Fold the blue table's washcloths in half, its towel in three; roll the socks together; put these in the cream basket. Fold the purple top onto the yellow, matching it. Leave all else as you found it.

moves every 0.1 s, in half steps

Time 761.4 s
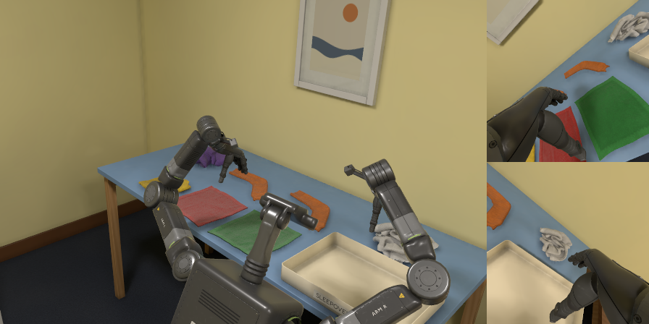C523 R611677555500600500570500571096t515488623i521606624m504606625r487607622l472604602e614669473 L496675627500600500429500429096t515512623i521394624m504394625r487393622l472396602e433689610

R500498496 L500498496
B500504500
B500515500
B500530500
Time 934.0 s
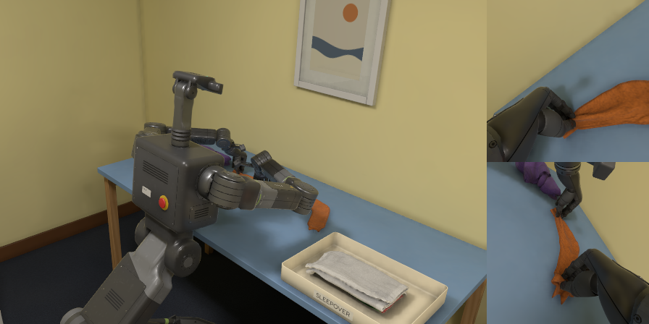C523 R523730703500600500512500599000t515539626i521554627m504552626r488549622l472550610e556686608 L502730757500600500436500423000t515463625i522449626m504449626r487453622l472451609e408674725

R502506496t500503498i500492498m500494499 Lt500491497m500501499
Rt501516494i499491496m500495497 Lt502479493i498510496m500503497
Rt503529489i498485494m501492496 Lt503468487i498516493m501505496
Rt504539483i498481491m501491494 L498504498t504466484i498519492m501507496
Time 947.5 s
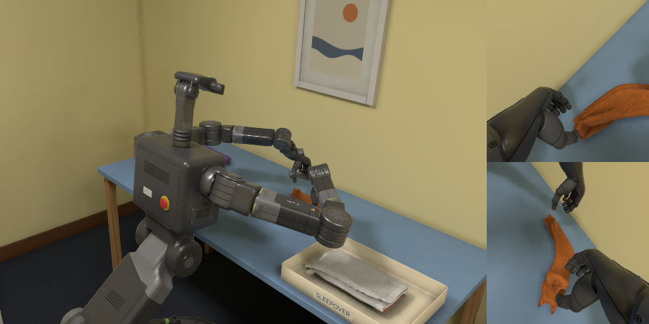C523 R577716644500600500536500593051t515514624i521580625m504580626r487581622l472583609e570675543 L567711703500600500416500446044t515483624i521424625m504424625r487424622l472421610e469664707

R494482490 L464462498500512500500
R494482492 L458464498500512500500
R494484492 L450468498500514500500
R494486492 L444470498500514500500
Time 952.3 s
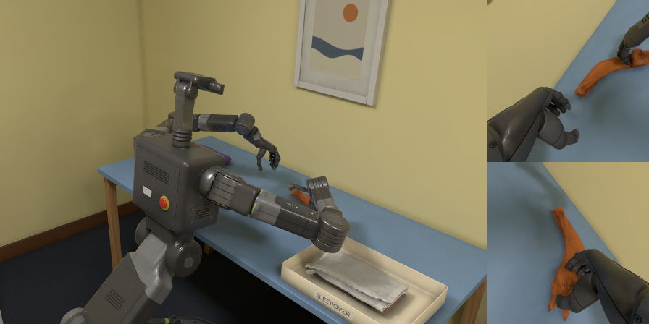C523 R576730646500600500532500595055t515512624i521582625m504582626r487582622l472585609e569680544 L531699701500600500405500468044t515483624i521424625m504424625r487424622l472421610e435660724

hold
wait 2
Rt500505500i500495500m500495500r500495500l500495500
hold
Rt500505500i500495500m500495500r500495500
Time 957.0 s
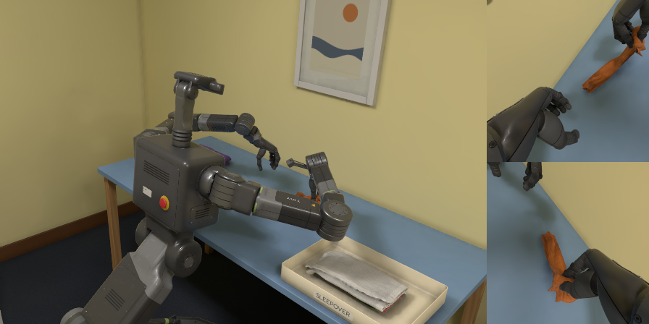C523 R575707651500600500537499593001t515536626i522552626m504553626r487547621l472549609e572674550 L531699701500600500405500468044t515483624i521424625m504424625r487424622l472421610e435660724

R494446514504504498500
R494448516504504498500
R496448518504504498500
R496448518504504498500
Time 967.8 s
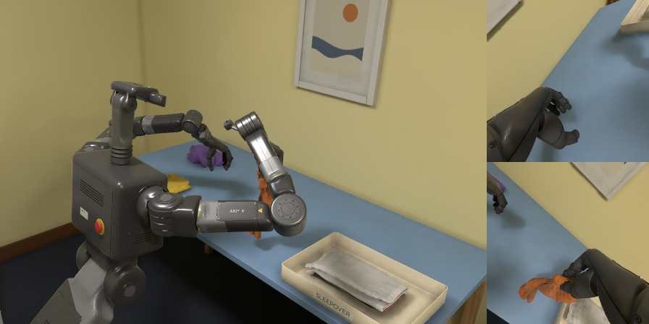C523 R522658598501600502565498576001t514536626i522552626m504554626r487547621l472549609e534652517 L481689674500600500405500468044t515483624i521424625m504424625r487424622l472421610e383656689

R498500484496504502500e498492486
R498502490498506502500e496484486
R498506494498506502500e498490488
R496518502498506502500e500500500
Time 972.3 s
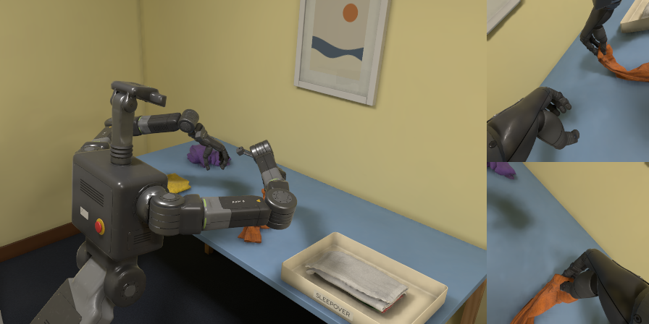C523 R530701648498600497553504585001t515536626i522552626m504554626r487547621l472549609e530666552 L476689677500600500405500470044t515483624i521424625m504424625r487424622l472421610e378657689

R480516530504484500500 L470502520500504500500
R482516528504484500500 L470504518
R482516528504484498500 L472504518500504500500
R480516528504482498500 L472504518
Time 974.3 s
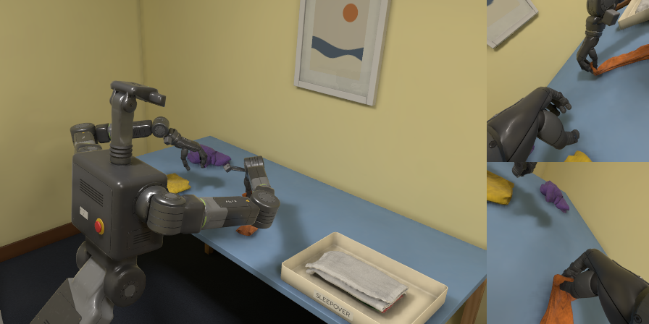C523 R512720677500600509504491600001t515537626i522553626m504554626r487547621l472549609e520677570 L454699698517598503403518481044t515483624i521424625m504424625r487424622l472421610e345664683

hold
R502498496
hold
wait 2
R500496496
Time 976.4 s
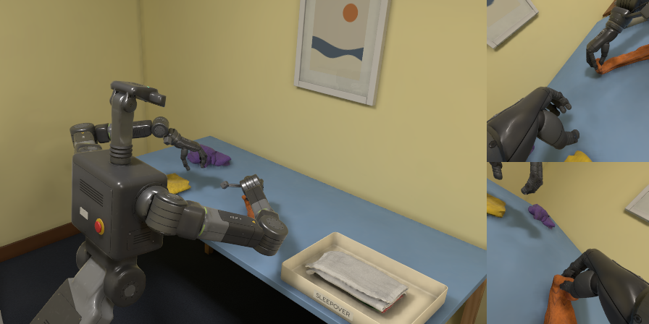C523 R512718670503590544506456590001t515538626i522553627m504554627r487547621l472549609e524690550 L454699698517598503403518481044t515483624i521424625m504424625r487424622l472421610e345664683

R498508478526500498500
R498510478526500498500
R498514478524502498500
R496516478524502500500
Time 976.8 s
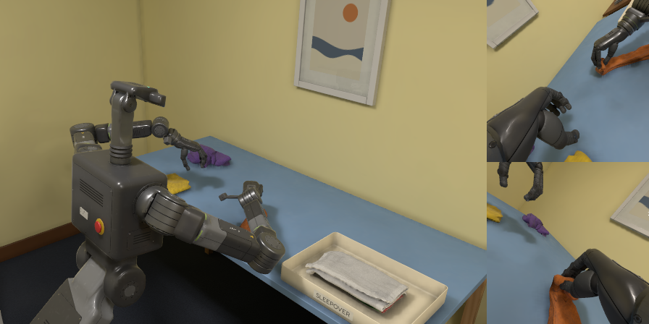C523 R511720667505581558506441581000t516538626i522554627m504554627r487547621l472549609e521701541 L454699698517598503403518481044t515483624i521424625m504424625r487424622l472421610e345664683

R496518478526502500500
R498518478524500498500e454568464
R500512484516500498500
R500504492
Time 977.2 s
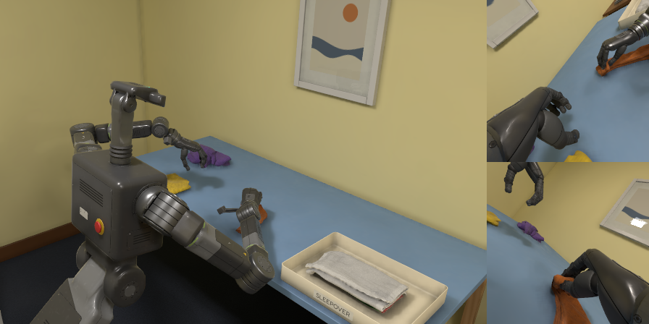C523 R511723663505572570506430571000t516539625i522554627m504554627r487547621l472549609e514713535 L454699698517598503403518481044t515483624i521424625m504424625r487424622l472421610e345664683

R500498498
hold
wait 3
R500496500t503534484i497480491m500489494r500501500
R500494500t502521491i498490496m500497497r500507501l499505500
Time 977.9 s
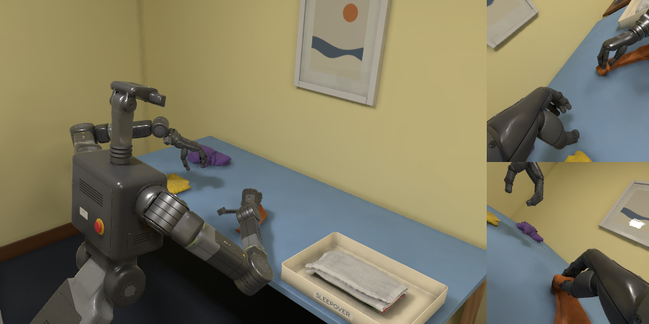C523 R511723663506571570506430571000t516539625i522554627m504554627r487547621l472549609e513713535 L454699698517598503403518481044t515483624i521424625m504424625r487424622l472421610e345664683

R500494502t500499498i499505499m500509499r499517502l499517501
R500494502t500486500i500512499m501511500r499518500l500518500
R500494502498502500500t499484499i499514499m501513499r501512500
R500492502t500485499i499512498r501508499l501506499
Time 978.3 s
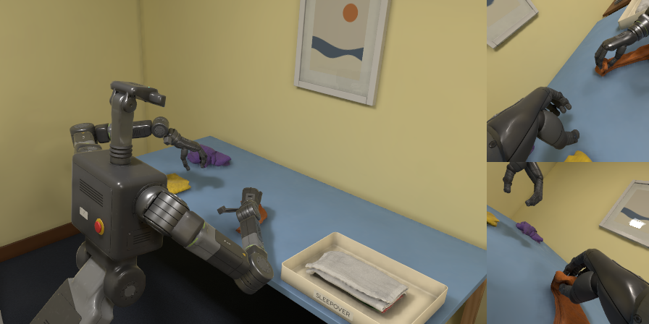C523 R511723664506571570506430571020t515530625i521565626m504565626r487565622l472566610e514713536 L454699698517598503403518481044t515483624i521424625m504424625r487424622l472421610e345664683

R500492502t500494499i500504499l501505499
R500494500t500499500m500501500
R500496500
R500494502
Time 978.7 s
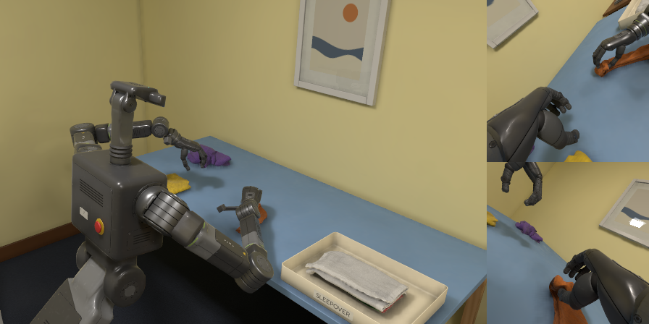C523 R511722665506572569506430572030t515524624i521569625m504569625r487569622l473571609e514713536 L454699698517598503403518481044t515483624i521424625m504424625r487424622l472421610e345664683

hold
hold
hold
R498496482498500500500
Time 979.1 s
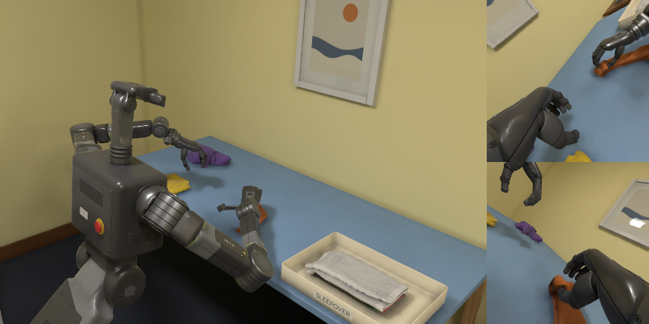C523 R511721665506572569506430572029t515525624i521569625m504569625r487569622l473571609e514712537 L454699698517598503403518481044t515483624i521424625m504424625r487424622l472421610e345664683

R498496470
R498496464496500502500
R496494466496500502500
R496492472496500500500
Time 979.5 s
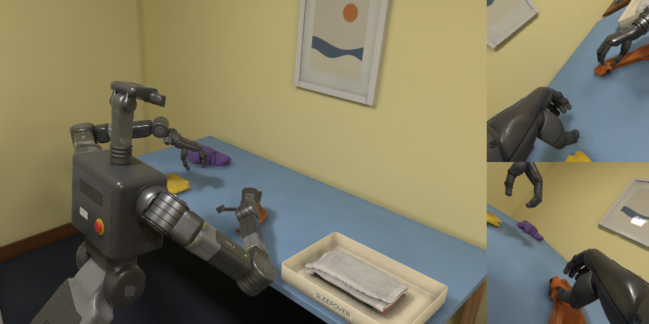C523 R510721659506574567507432573029t515525624i521569625m504569625r487569622l473571609e515712532 L454699698517598503403518481044t515483624i521424625m504424625r487424622l472421610e345664683

R498494480496500500500
R500492488496500500500
R498488492494500500500
R498484492494500500500
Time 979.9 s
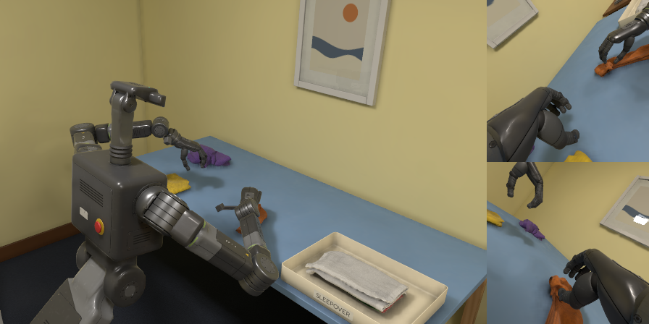C523 R510719657506576565507435576029t515525624i521569625m504569625r487569622l473571609e517710530 L454699698517598503403518481044t515483624i521424625m504424625r487424622l472421610e345664683

R500480494494502502500
R500474494494502502500
R500470496494502502500
R500468496494502500500
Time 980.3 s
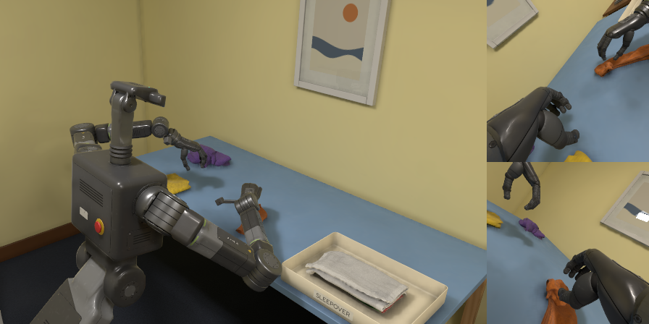C523 R510715656506579561508438578029t515525624i521569625m504569625r487569622l473571609e519706531 L454699698517598503403518481044t515483624i521424625m504424625r487424621l472421610e345664683

R498466496494502500500
R498462496492500500500
R500460498492500502500
R500456498494502500500
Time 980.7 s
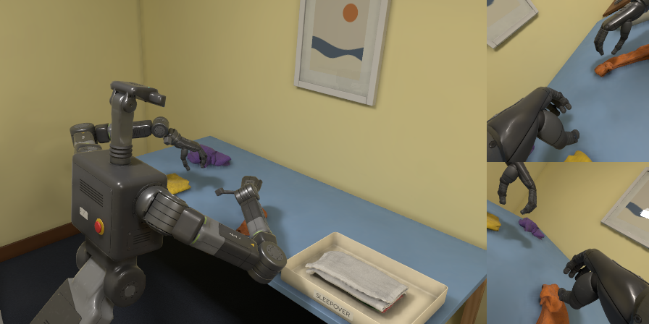C523 R510708656506582557509443581029t515525624i521569625m504569625r487569622l473571609e523701533 L454699698517598503403518481044t515483624i521424625m504424625r487424622l472421610e345664683

R500458498494502500500
R500470498
hold
hold
hold
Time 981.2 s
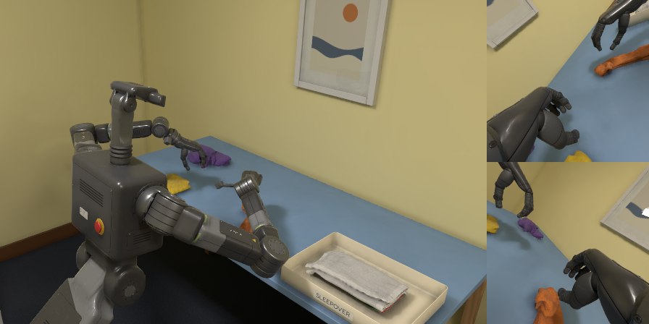C523 R510703656506583555510445583029t515525624i521569625m504569625r487569622l473571609e524698535 L454699698517598503403518481044t515483624i521424625m504424625r487424622l472421610e345664683

R504498508490500502500t500496500i500504500m500504500r500504500l500504500
R506498520480498502500t500491500i500509500m500510500r500510500l500508500
R508498526476498502500t500486500i500514500m500514500r500512500l500514500
R508504524474498502500t500483500i500517500m500516500r500514500l501513501
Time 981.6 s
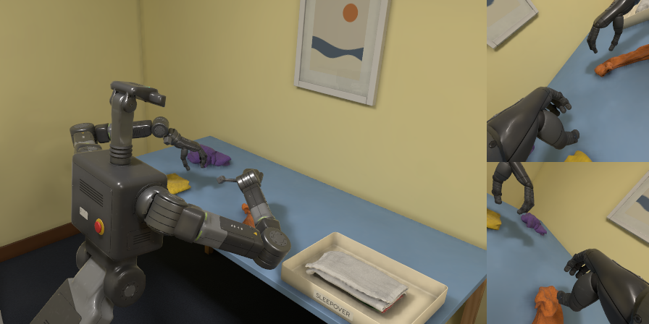C523 R511704659505589546510454588046t515517624i521577625m504578625r487578622l473580609e526692541 L454699698517598503403518481044t515483624i521424625m504424625r487424622l472421610e345664683

R506506522474498502500t500484500i500515500m500515500r500515500l500515498
R506508520474498502500r500512500
R506512520474498502500
R506514518474498502500
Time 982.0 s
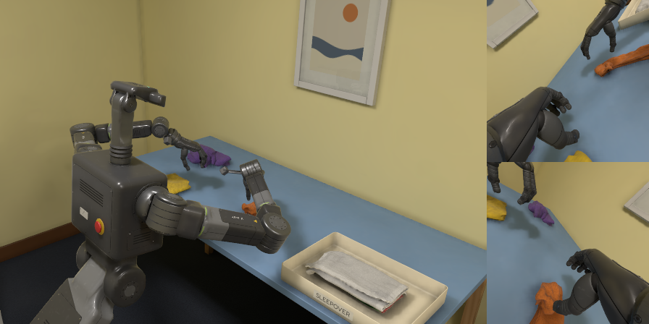C523 R512707663503596529509471595076t515501624i521592625m504592625r487593622l473592608e526686551 L454699698517598503403518481044t515483624i521424625m504424625r487424622l472421610e345664683

R504514516474498502500
R504516514474498504500
R504518512474498504500
R502520508474498502500
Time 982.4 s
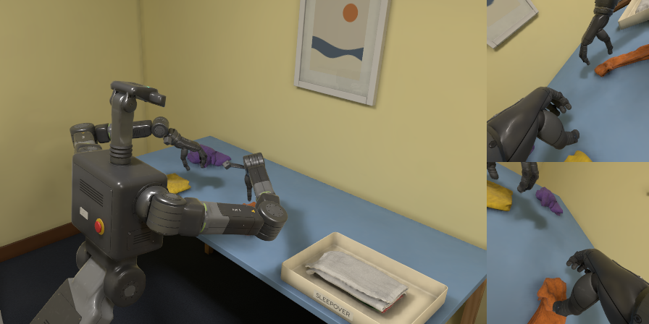C523 R513711665500599510508490599077t515501624i521592625m504593625r487593622l473592608e524681560 L454699698517598503403518481044t515483624i521424625m504424625r487424622l472421610e345664683

R502520506476498502500
R500522504480498502500
R500528502484500500500
R500534500488500500500
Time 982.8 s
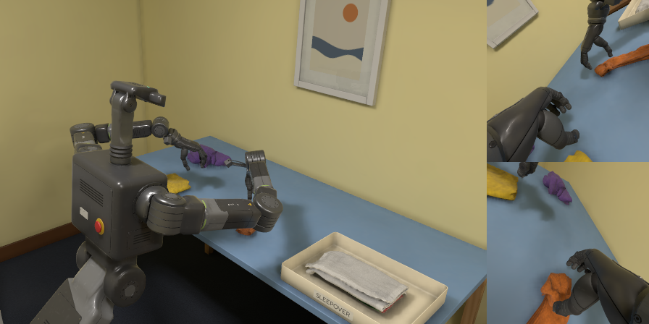C523 R513716666499600495507505600077t515501624i521592625m504593625r487593622l473592608e521678567 L454699698517598503403518481044t515483624i521424625m504424625r487424622l472421610e345664683

R502538500490500500500
R502546498490500500500
R498550498492500500500
R498550498492500500500
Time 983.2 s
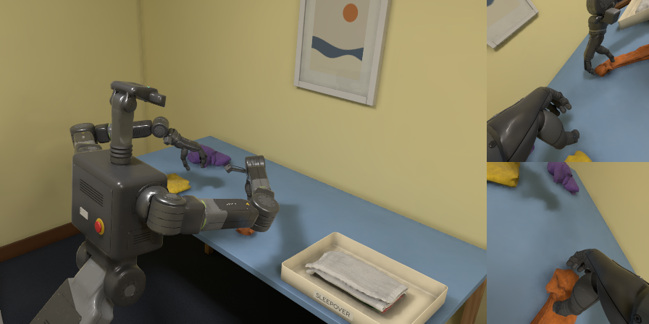C523 R513725666499599488507512599077t515501624i521592625m504593625r487593622l473592608e519680570 L454699698517598503403518481044t515483624i521424625m504424625r487424622l472421610e345664683

R500530498
R500510498
hold
hold
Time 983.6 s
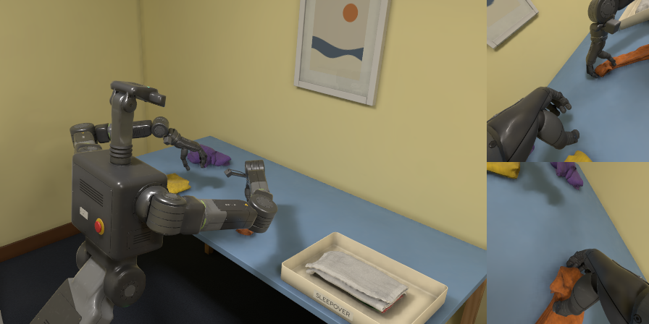C523 R513729666499599486507514599077t515501624i521592625m504593625r487593622l473592608e518682571 L454699698517598503403518481044t515483624i521424625m504424625r487424622l472421610e345664683

R500498494t500507500i500494500m500495500r500496500l499495501
R500498492t500512500i500488500m500489500r500490500l499489501
R500498490t500514500i500487500m500488500r500488500
R500496490t500506500i500494500m500494500r500489500l500497499
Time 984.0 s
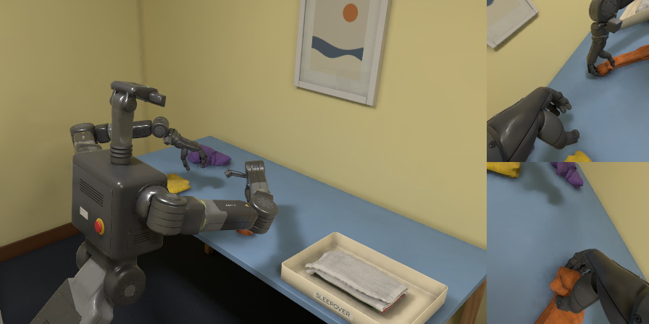C523 R513729665499599486507514599053t515513624i521580625m504582625r487583622l472581610e518682570 L454699698517598503403518481044t515483624i521424625m504424625r487424622l472421610e345664683

R500496490t500504500i500496500m500495500r500495500l500500499
R498496490t500504500i500497500m500499500r500494500l500496500
R498498490t501516498i500491499m500496499
R500498490t502524495i499487498m500493499r500495500l500495500
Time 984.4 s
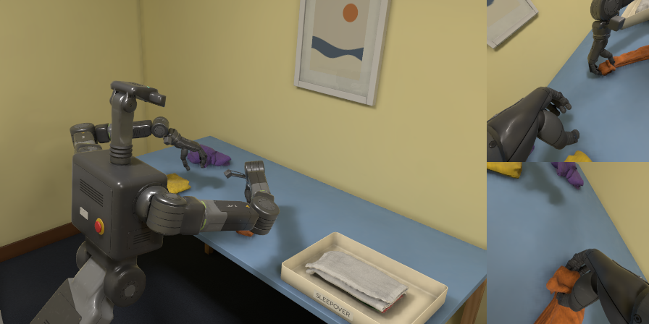C523 R513729664499599486507514599039t515523623i521574625m504579625r487576622l472578609e519682568 L454699698517598503403518481044t515483624i521424625m504424625r487424622l472421610e345664683

R500496492t501517497r500495500l500496500
R500496492t500505500i500495500m500494500r500493500l500494500
Rt499496502r500493500l500493500
Rt499495502m500497501r500494500l500494500
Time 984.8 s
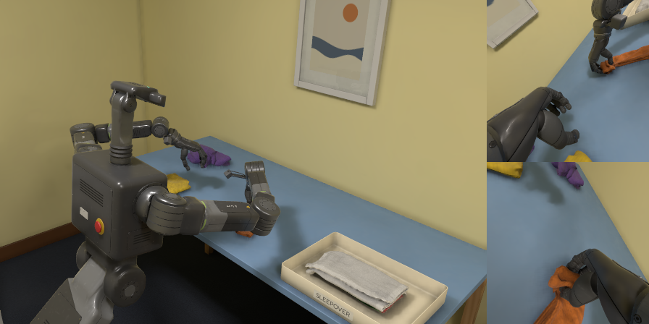C523 R513729663499599486507514599023t516531622i521567624m504572624r487569622l472570609e520682567 L454699698517598503403518481044t515483624i521424625m504424625r487424622l472421610e345664683

Rt499496502r500495500l500495500
Rt500496501i500500501
Rm500498500r500497500l500497500
Ri500499501r500497500
Rl500498500
hold
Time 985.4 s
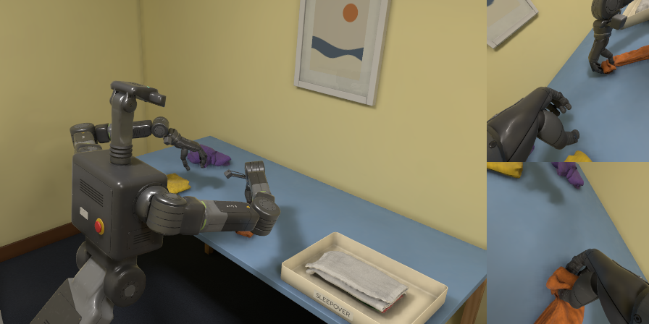C523 R513729663499599486507514599025t515527624i521566625m505569625r487563622l472565609e520682567 L454699698517598503403518481044t515483624i521424625m504424625r487424622l472421610e345664683

hold
R500494496508500500500t500499500
R500492496518502500500
R500492494524502498500
R498492496526502498500
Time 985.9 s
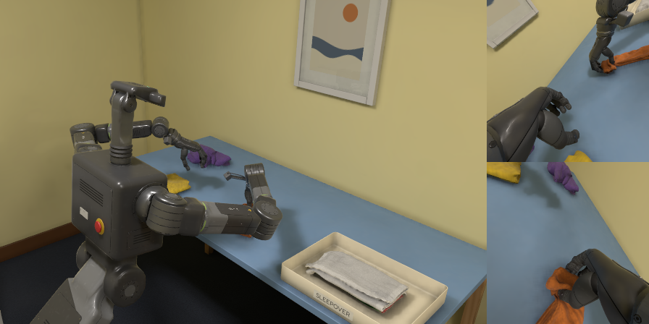C523 R513728663500600496508504600026t515526624i521566625m505569625r487563622l472565609e521684563 L454699698517598503403518481044t515483624i521424625m504424625r487424622l472421610e345664683

R498492496524502498500
R500492494524502498500
R500492494524502498500e504528464
R500492494524502498500
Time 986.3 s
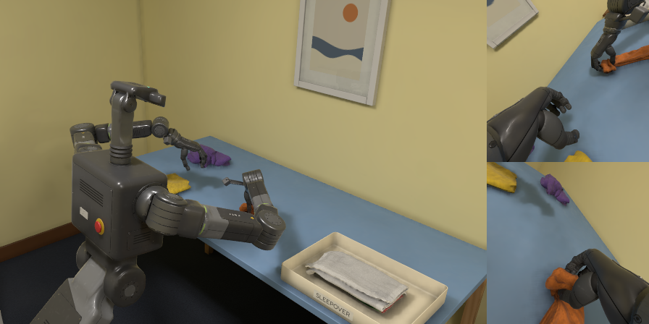C523 R513727663501599513509487599026t515526624i521566625m505569625r487563622l472565609e523689555 L454699698517598503403518481044t515483624i521424625m504424625r487424621l472421610e345664683

R500494492524502498500
R500494492524502498500
R500494490524502498500
R498494490524502498500
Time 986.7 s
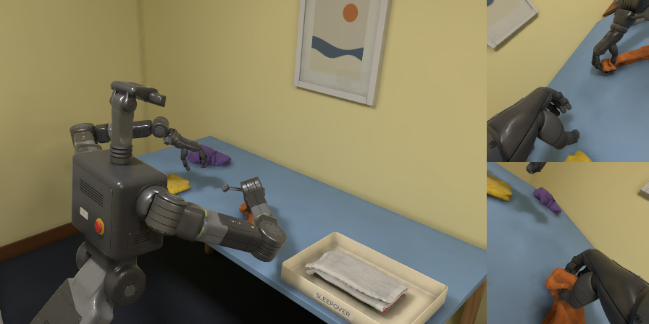C523 R513726663503596529510471595026t515526624i521566625m505569625r487563622l472565609e523694548 L454699698517598503403518481044t515483624i521424625m504424625r487424622l472421610e345664683

R500494490524502498500
R500494492524502498500
R500494492524502498500
R498494492524502496500
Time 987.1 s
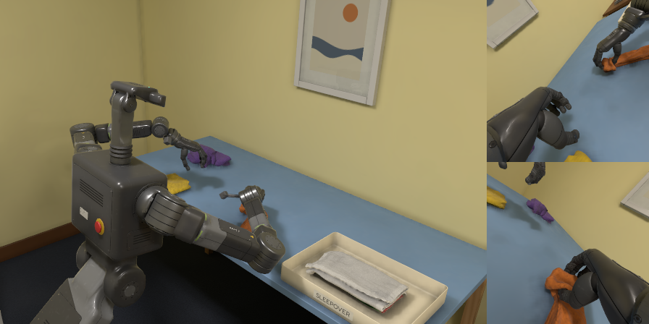C523 R513725662505590544511456589026t515526624i521566625m505569625r487563622l472565609e522700542 L454699698517598503403518481044t515483624i521424625m504424625r487424622l472421610e345664683

R498494490524502496500
R500496490524502498500
R500496490524502498500
R500498492524502496500
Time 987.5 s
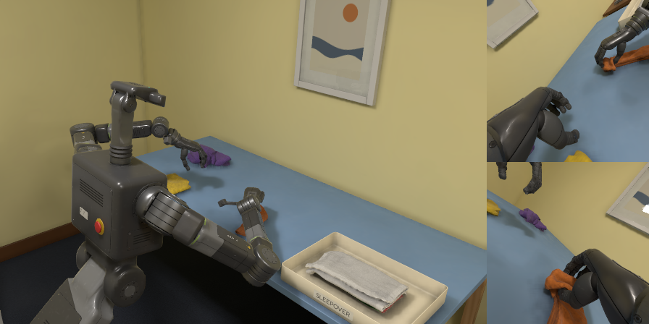C523 R513724661507581558511442580026t515526624i521566625m505569625r487563622l472565609e518708536 L454699698517598503403518481044t515483624i521424625m504424625r487424622l472421610e345664683

R498498494
R498498496506500500500
R500496498502500500500t500494501i500508500m499505500r500509500l501510500
Rt500490501i500512500m499510500r500516500l500515500
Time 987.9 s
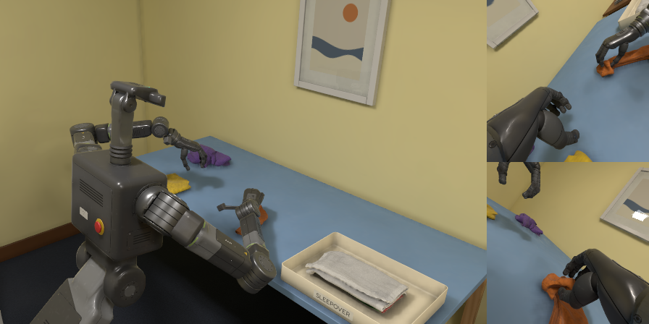C523 R513723661508577563511436576028t515525624i521567626m504570625r487564622l472566610e515711534 L454699698517598503403518481044t515483624i521424625m504424625r487424622l472421610e345664683

Ri500511500m500509500
Rt500494500l500508500
hold
hold
hold
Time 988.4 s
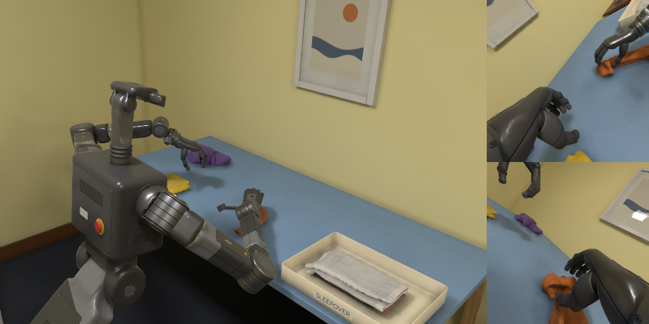C523 R513723661509577563511436576048t515515624i521578626m504579625r487578622l472581610e515711534 L454699698517598503403518481044t515483624i521424625m504424625r487424622l472421610e345664683

hold
R500480510488498502500t500504500i500496500m500496500r500496500l500498500
R500464522476498504500i500498500m500499500r500494500l500494500
R500454528468498504500t500512498i500494499m500498499l500494500
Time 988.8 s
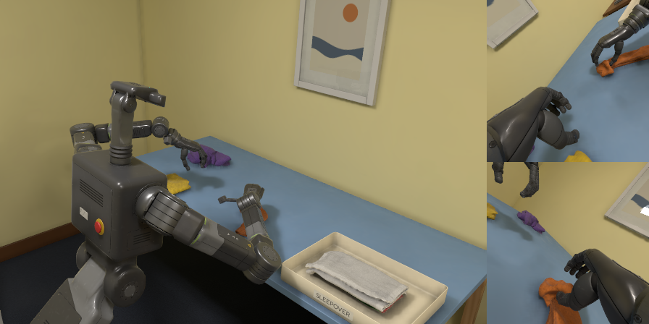C523 R513720663507583555511444582042t515519624i521576626m504576625r487574622l472577610e519705538 L454699698517598503403518481044t515483624i521424625m504424625r487424622l472421610e345664683

R498464526466496504500t500501500i500499500m499500500r500499500l500499500
R500470522466496502500t500506499i500496499m500498500r500497500l500496500
R500478518468496504500t500496501i500501501m500498501r500502500l500501500
R502486514468498504500i500501500
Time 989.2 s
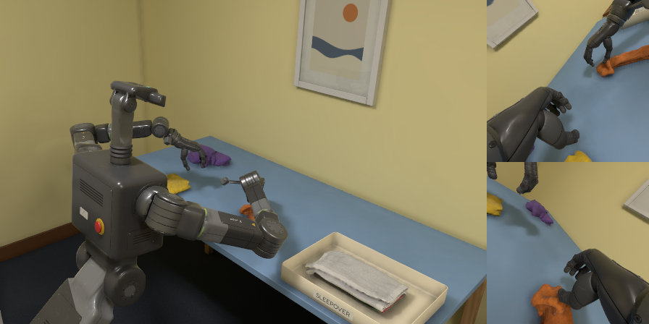C523 R513715667503594535510465593037t515522624i521573625m504575625r487573622l472575610e524691550 L454699698517598503403518481044t515483624i521424625m504424625r487424621l472421610e345664683

R502494514468498504500
R500500512466498502500
R500502512466498502500
R500504510468498502500
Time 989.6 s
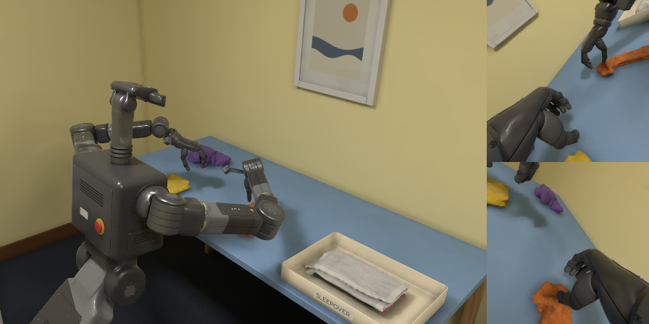C523 R513716669501599512509488599039t515520625i521574625m504574625r487575622l472576610e523682561 L454699698517598503403518481044t515483624i521424625m504424625r487424622l472421610e345664683

R502508508468498502500
R502510506468496502500
R500510506468496502500
R500512504474498502500
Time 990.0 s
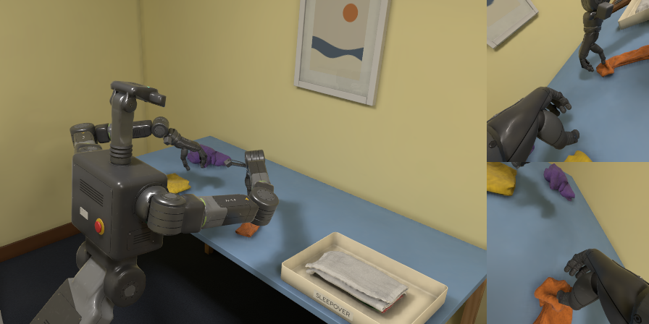C523 R513719670500599490507510599039t515520625i521574625m504574625r487575622l472576610e519676572 L454699698517598503403518481044t515483624i521424625m504424625r487424622l472421610e345664683

R500516502480500502500
R500526500488500502500e484494524
R500532498492500500500e490488516
R500538498494500500500e494480512
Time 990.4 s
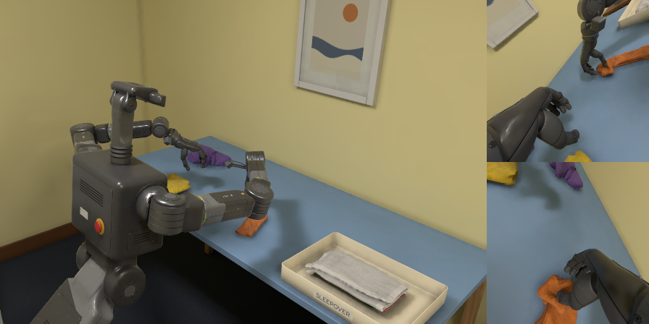C523 R513724670499598481506519598039t515520625i521574625m504574625r487575622l472576610e515674577 L454699698517598503403518481044t515483624i521424625m504424625r487424622l472421610e345664683

R500538498496500500500e494474512
R500528498e496482510
hold
hold
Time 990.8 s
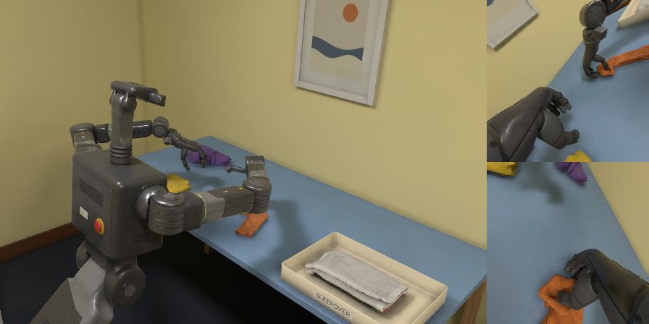C523 R513729671498598479506521598040t515520625i521574625m504574625r487575622l472576610e515670579 L454699698517598503403518481044t515483624i521424625m504424625r487424621l472421610e345664683

hold
Rt500503500i500498500m500497500r500496500l500499500
Rt500506500i500496500m500495500r500494500l500497500
Ri500496500m500495500
Rt500505500i500496500m500495500r500494500l500497500
